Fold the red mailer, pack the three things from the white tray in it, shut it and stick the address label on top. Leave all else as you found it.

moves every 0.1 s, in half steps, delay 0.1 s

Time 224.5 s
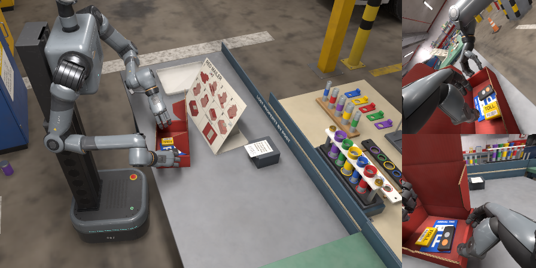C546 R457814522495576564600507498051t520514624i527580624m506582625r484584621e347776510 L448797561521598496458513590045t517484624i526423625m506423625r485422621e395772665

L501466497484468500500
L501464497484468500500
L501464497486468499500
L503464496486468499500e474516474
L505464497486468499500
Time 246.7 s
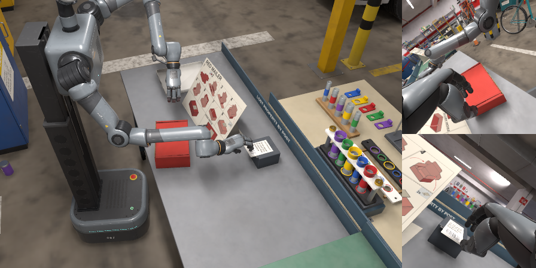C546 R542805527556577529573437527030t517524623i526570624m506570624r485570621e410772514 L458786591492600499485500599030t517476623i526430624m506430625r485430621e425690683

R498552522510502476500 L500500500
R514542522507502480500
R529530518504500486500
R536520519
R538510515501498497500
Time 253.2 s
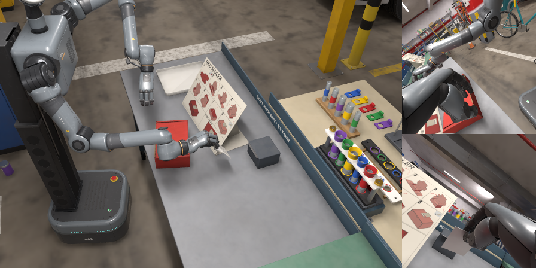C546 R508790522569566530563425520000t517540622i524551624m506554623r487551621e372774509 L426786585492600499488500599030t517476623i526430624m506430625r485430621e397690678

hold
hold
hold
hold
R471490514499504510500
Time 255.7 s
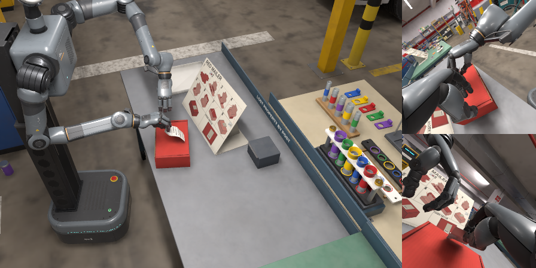C546 R454799554563577513577436506000t516539622i524551624m506554624r487550621e321780520 L450798585492600499485500599030t517476623i526430624m506430625r485430621e404707670

R477536497t502510497m500497499 L566532499502496499500
R480534497499498503500 L556526501
R481532499500500504500 L528514500499498498500
R485528497500500504500 L509504483
L506506441
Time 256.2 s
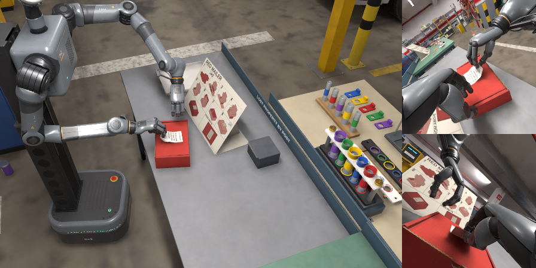C546 R449809553561578513578438506000t517540623i524552624m506554624r487550621e315779525 L462803584492600498483500599030t517476623i526430624m506430625r485430621e406715663

L509514406e524516420
L509520394e519518411
L507522411e512522420
L503528441
L501536469
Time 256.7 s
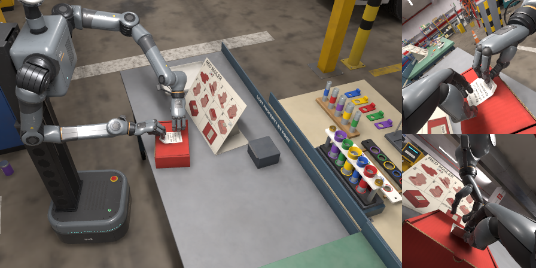C546 R449809553560579513579438506000t517540623i524552624m506554624r487550621e315779525 L464809561492600499483500599030t517476623i526430624m506430625r485430621e410721643

L501542486
L501538493
R500502500 L500520496
hold
Lm500496502
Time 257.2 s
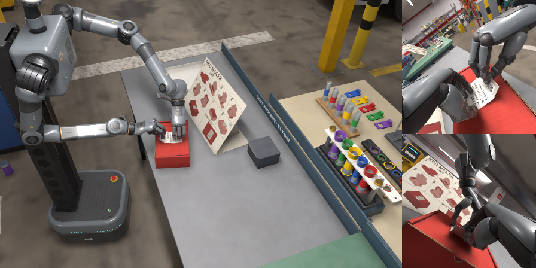C546 R448809553561578513578438506000t517540623i524552624m506553624r487550621e315779525 L464815559493600498483501599028t517476623i526430624m506433623r485430621e409727638

Lm500495502
hold
Lt500501501m500494503
R502500499t501506498i500496498m500498499
Rt500501500i500499500m500499500 Lm500493503
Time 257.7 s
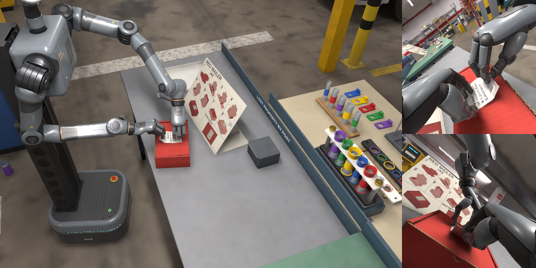C546 R448809553561578513578438507000t517540623i524552624m506553624r487550621e315779525 L464815559493600498483501599028t517476624i526430624m506433623r485430621e409727638

R502498499t500499500i500501500m500501500r500501500 Lm500493503
Rt500498500i500502500m500502500r500502500 L501510502m500492503
Rt500498500i500502500m500503500r500503500 Lt500502500
Rt500497500i500503500m500503500r500503500 Lm500491504
Rt500492500i501509500m500508500r499509500 Lt500503500
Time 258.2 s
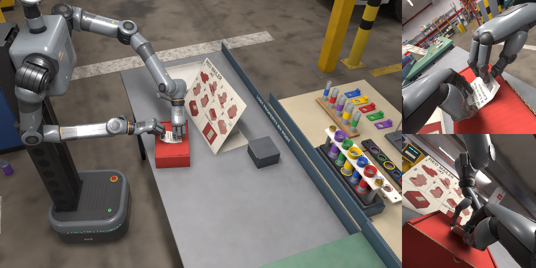C546 R448809553561578513578438507002t517537623i524555624m506556624r487552620e315779525 L464815559493600498483501599028t517476624i526430624m506432623r485430621e409727638

Rt500490500i501509500r499509500 Lm500490504
Rt500490501m500506501r499510500 Lt500501500
Rt500492501 Lt500499500m500489504
hold
Lm500488504
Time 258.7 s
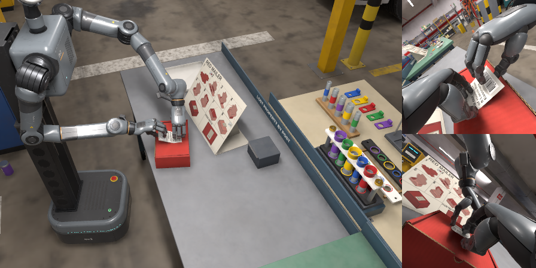C546 R449809553561578513578438507021t517526624i525563624m506564625r486564620e315779525 L464815559493600498483501599029t517477624i526430624m506432624r485430621e409727638

R500500500
Lm500487504
R492498498499500503500t500500499
R475492496499500510500 Lm500486505
R460492495499500514500t500504500e488486417
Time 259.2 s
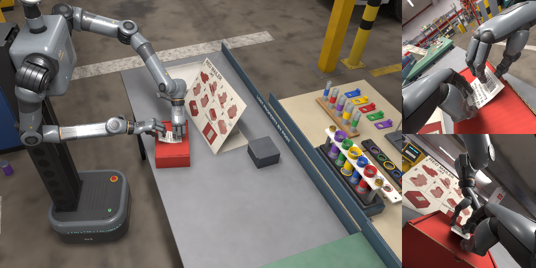C546 R446808553558580513580441507022t517525623i525563624m506564625r486564620e314779520 L464815559493600498483501599030t517477624i526430624m506431624r485430621e409727638

R455494493500500516500
R463486484499502519500t500504500 L499502498m500486504
R486470459499506526500t500502500 L495482498
R503460441497510531500 L486468499
R510456432497510531500 L470468496m500504499e507454528
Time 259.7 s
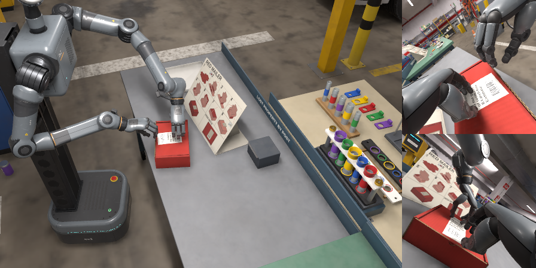C546 R438802545541591510591459504018t517529623i525563624m506564625r486564620e317773497 L462811559493600498483500599036t517477624i526430624m506418628r485430621e409723641

R512456431498510529500t500495500i501506500m500506500r500505501 L450478496m500510497e508452526
R521458431498510524500t500490500i501511500m500511500r499511501 L439492498m500511497
R533464429496512521500t500485500i501516500m500516500r499512501 L443506497
R546470426495514516500t500483500i502516500m500516500r499513500 L457518497m500503499
R552474425495514512500t500488500r499512500e556486473 L473528497
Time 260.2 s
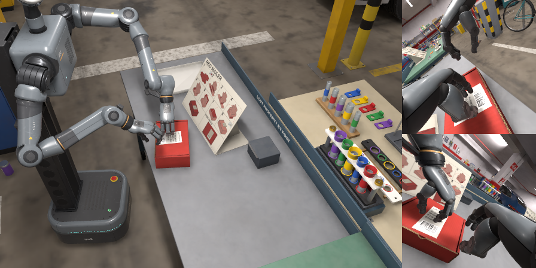C546 R445792526521598504598479494047t517515624i526579624m506579625r485577622e331769484 L449810558493600498483500599030t517477624i526430624m506429625r485430621e411714646

R554476424496514509500m500506500e554484474 L487536498
R554474421495514507500 L493534499
R555476423495514507500 L498520501
R548478434494512506500
R526488465
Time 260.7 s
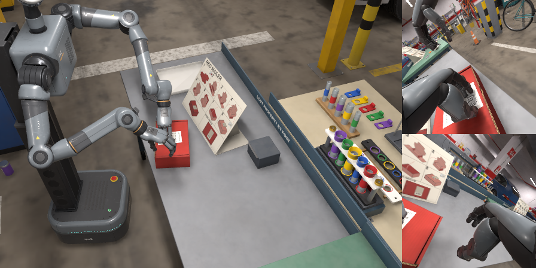C546 R458785505514599498598486483059t517509624i527584624m506585625r484585621e346765479 L447815557493600498483501599030t517477624i526430624m506431623r485430621e410717645

R507498492498502501500
Lm500498502
hold
Lm500498502
hold
L497510504m500497502
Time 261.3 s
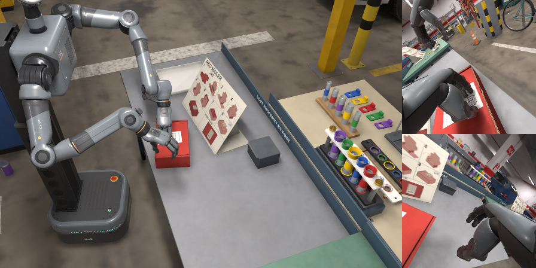C546 R459785504514599497597486482059t517509624i527584624m506585625r484585621e347765479 L447815557493600498483501599030t517477624i526430624m506431624r485430621e410717645

hold
R503502501
Lm500496503
Lt500500499
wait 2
L497470504t500500501e503468505
L499432510t500504501i500496501m500491503r500496500e504442519
L508416526t500509500i501491500m500490499r499491500e498438538
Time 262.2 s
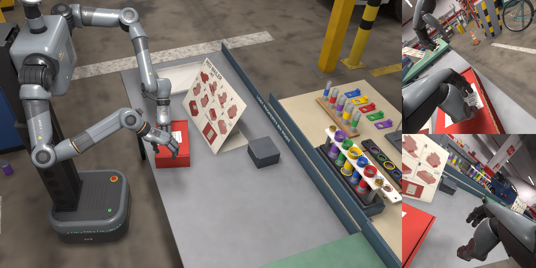C546 R460785504513599497598486483059t517509624i527584624m506585625r484585621e347765479 L447809558493600498483500599033t517477624i526429625m506426627r485429621e411711647

L509424548t500514500i501486500m500488498r499487500
L512436567r499489500
R501500502 L516444578
L518448581t500503500
L517448580e474478560
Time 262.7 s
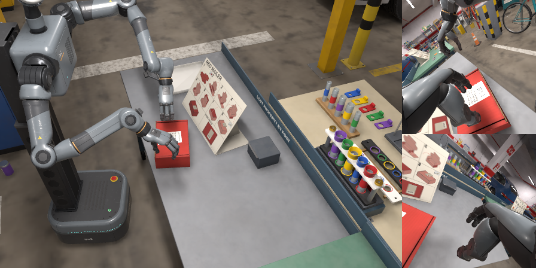C546 R460785504513599497598486483059t517509624i527584624m506585625r484585621e347765479 L451791576493600498483501599059t517491624i527416625m506415625r484415621e406702664

L517448580e471474555
L517450575
L510470547
L503490517
hold
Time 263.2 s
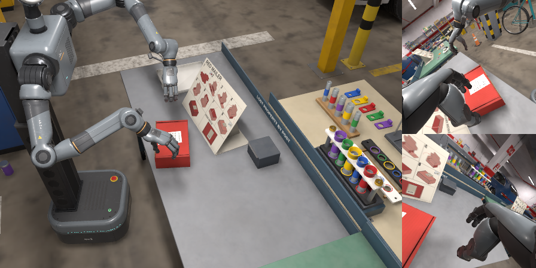C546 R460785504514599497597486483059t517509624i527584624m506585625r484585621e347765479 L454782591493600498483501599060t517491624i527415625m506415625r484415621e400698675

hold
hold
L500500500
hold
hold
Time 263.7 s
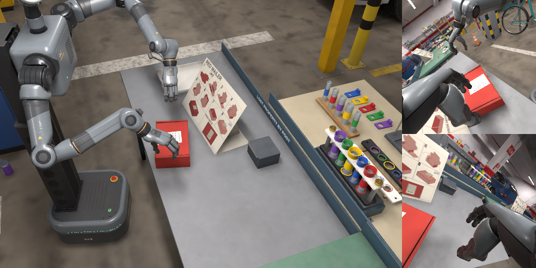C546 R460785504513599497597486482059t517509624i527584624m506585625r484585621e347765479 L454782590492600499483500599060t517491624i527415625m506415625r484415621e401698674

hold
hold
hold
hold
hold
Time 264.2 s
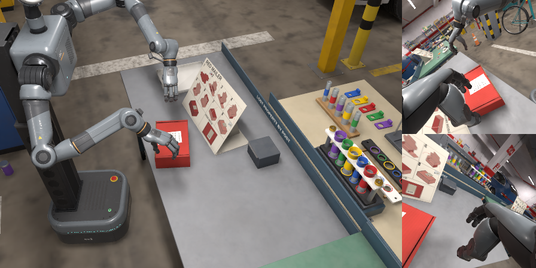C546 R460785504513599497597486482059t517509624i527584624m506585625r484585621e347765479 L454782590492600499483500599060t517491624i527415625m506415625r484415621e401698674

hold
hold
hold
hold
hold
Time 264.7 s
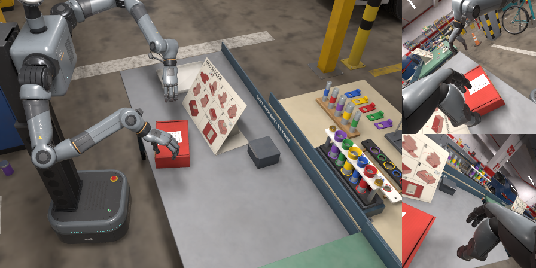C546 R460785504513599497597486482059t517509624i527584624m506585625r484585621e347765479 L454782590492600499483500599060t517491624i527415625m506415625r484415621e401698674

done
